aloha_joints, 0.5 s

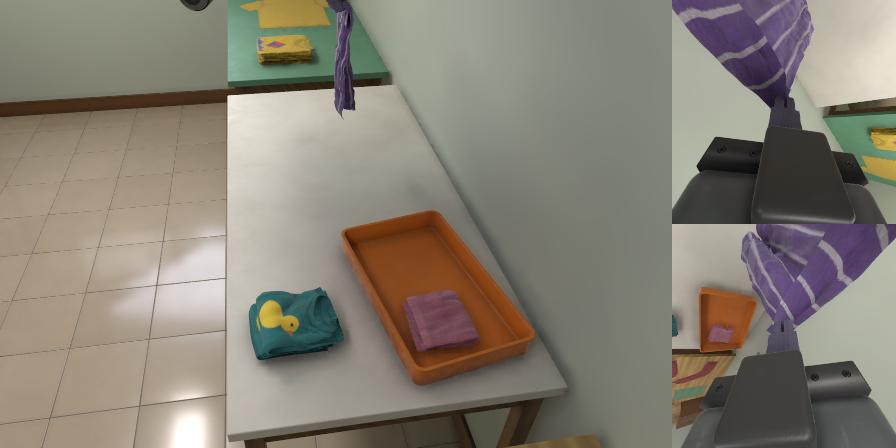R joints 109 24 -117 129 -70 -28 57, 444 -106 541, 50 1 -86, 60 71 36, 2. L joints 5 2 -20 131 -21 -107 -96, 445 109 541, 50 -2 -86, -60 71 -37, 2. Torso joints 768. Base. Camera 228 -1386 933, 12 77 -63, 99 -16 0
[0.080, 0.030, -0.352, 2.289, -0.369, -1.870, -1.676, 0.02, 1.897, 0.421, -2.046, 2.244, -1.217, -0.491, 0.989, 0.02, 0.768, 0.000, 0.000, 0.000]

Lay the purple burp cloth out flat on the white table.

[0.084, 0.034, -0.352, 2.287, -0.366, -1.875, -1.676, 0.03, 1.900, 0.418, -2.049, 2.240, -1.220, -0.484, 0.990, 0.03, 0.718, 0.000, 0.000, 0.000]
